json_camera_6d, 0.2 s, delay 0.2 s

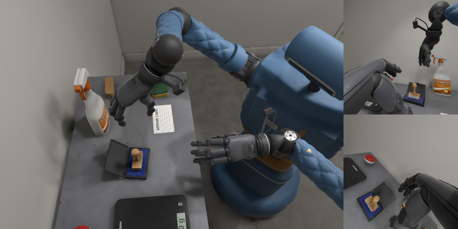R -102 4 687, 0 58 82, -95 27 -19, 64, tips 17 7 124, 27 87 125, 6 87 124, -16 87 121. L 102 84 706, -79 6 61, 60 -14 79, 96, tips 17 13 122, 29 -106 123, 6 -107 125, -18 -107 121. Camera 769, 0 -57 -82
{"right": {"position": [-0.102, 0.004, 0.687], "rotation": [0.325, 0.771, -0.548, -0.946, 0.265, -0.188], "gripper": 0.064, "thumb": [0.017, 0.007, 0.124], "index": [0.027, 0.087, 0.125], "middle": [0.006, 0.087, 0.124], "ring": [-0.016, 0.087, 0.121]}, "left": {"position": [0.102, 0.084, 0.706], "rotation": [-0.130, -0.989, -0.077, 0.602, -0.140, 0.786], "gripper": 0.096, "thumb": [0.017, 0.013, 0.122], "index": [0.029, -0.106, 0.123], "middle": [0.006, -0.107, 0.125], "ring": [-0.018, -0.107, 0.121]}}

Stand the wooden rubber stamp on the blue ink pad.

{"right": {"position": [-0.102, 0.002, 0.688], "rotation": [0.325, 0.773, -0.545, -0.946, 0.267, -0.186], "gripper": 0.064, "thumb": [0.017, 0.007, 0.124], "index": [0.027, 0.087, 0.125], "middle": [0.006, 0.087, 0.124], "ring": [-0.017, 0.087, 0.121]}, "left": {"position": [0.102, 0.084, 0.706], "rotation": [-0.130, -0.988, -0.077, 0.602, -0.141, 0.786], "gripper": 0.096, "thumb": [0.017, 0.013, 0.122], "index": [0.029, -0.106, 0.123], "middle": [0.006, -0.107, 0.125], "ring": [-0.018, -0.107, 0.121]}}
